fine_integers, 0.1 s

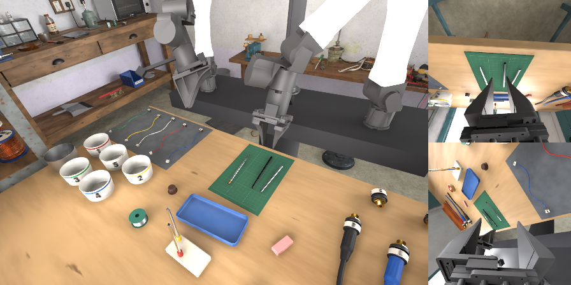R 343 -161 164, 24 50 -83, -68 -53 -51, 75. L 279 62 56, 47 -4 -88, -7 99 -8, 28. Camera 763 246 474, -62 -48 -62, -55 83 -10
34327,-16115,16406,-23315,10479,-174,7498,27889,6240,5587,-1260,26513,-814,2800

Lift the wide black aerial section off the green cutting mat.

34381,-16203,16307,-23185,10786,-40,7498,27862,5834,5208,-711,26251,-659,2800
